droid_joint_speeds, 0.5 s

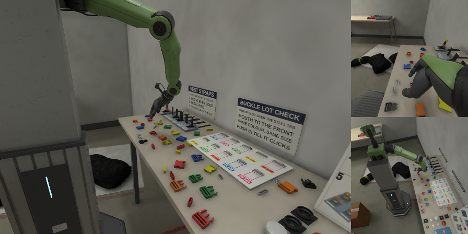R joints -63 59 74 37 84, 107 -456 136, 0 51 -86, 98 -16 -9, 24, tips 15 19 124, 15 74 126, 6 44 74, -10 40 66. Torso joints 930. Base. Camera -793 -193 439, 86 -40 -32, -41 -91 1

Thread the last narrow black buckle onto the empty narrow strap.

[-0.06, -0.06, 0.06, 0.04, 0.08, 0.75, 0.000, 0.000, 0.000, 0.000, 0.000, 0.000, 0.000, 0.000, 0.000, 0.000, 0.000, 0.000, 0.000, 0.000, 0.000, 0.000]
